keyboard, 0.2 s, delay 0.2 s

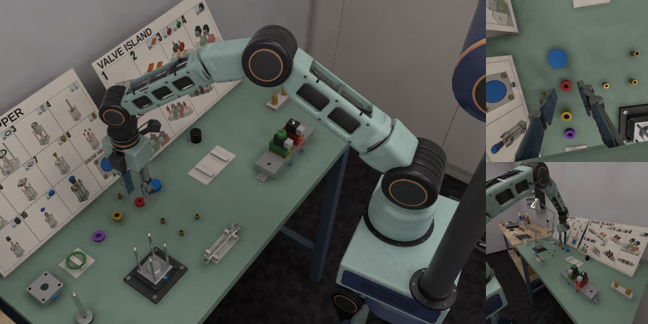R -256 1059 843, 1 100 0, 88 -1 -48, 44. Base. Camera 1115, 0 75 66, 100 0 0

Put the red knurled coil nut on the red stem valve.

> f1 s1 x3
